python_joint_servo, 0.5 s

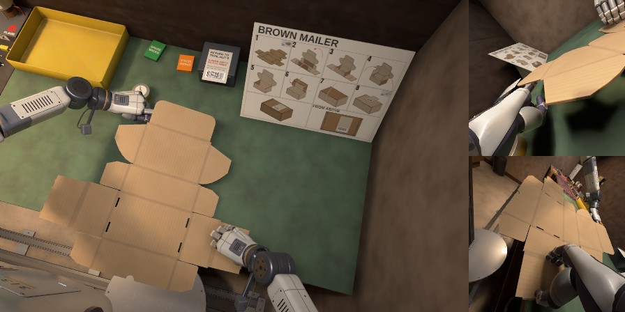R joints -22 65 -29 111 81 -31 -63, 264 -275 897, 0 0 -100, 33 94 0, 68, tips 15 14 124, 21 96 125, 3 98 125, -12 96 122, -28 97 106. L joints 46 23 -74 48 128 -39 -93, 590 82 889, 9 -29 -95, -29 91 -30, 0, tips 27 -84 88, 28 -149 89, 5 -40 64, -10 -38 59, -21 -38 54. Torso joints 924. Base. Camera 208 -291 1871, 32 7 -94, 25 -97 1
right.servo_j([-0.378, 1.135, -0.503, 1.937, 1.421, -0.539, -1.092])
right.gripper.move(0.068)
right.move_thumb(0.015, 0.014, 0.124)
right.move_index(0.021, 0.096, 0.125)
right.move_middle(0.003, 0.098, 0.125)
right.move_ring(-0.012, 0.096, 0.122)
right.move_little(-0.028, 0.097, 0.106)
left.servo_j([0.797, 0.410, -1.288, 0.838, 2.237, -0.688, -1.621])
left.gripper.move(0.000)
left.move_thumb(0.027, -0.084, 0.088)
left.move_index(0.028, -0.149, 0.089)
left.move_middle(0.005, -0.040, 0.064)
left.move_ring(-0.010, -0.038, 0.059)
left.move_little(-0.021, -0.038, 0.054)
torso.move(0.924)
base.move(0.000, 0.000, 0.000)

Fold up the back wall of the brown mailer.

right.servo_j([-0.375, 1.108, -0.508, 1.896, 1.484, -0.535, -1.181])
right.move_thumb(0.016, 0.012, 0.125)
right.move_index(0.020, 0.096, 0.125)
right.move_middle(0.005, 0.093, 0.126)
right.move_ring(-0.012, 0.097, 0.122)
left.servo_j([0.793, 0.594, -1.289, 1.230, 2.228, -0.653, -1.520])
left.move_thumb(0.027, -0.083, 0.088)
left.move_index(0.027, -0.148, 0.091)
